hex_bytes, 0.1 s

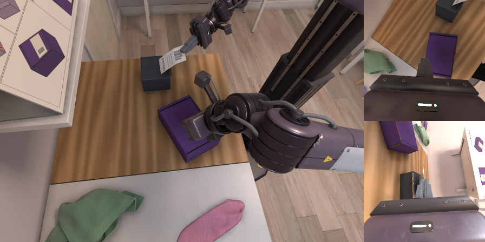R 28 526 570, -67 28 -69, -34 -94 -6, 0. L 33 469 238, -43 85 31, 79 19 59, 0. Base. Camera 668, 3 88 47, 100 -4 0

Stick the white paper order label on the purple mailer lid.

8AF85586980884E7EDFFF800800800800800800FFE800800800
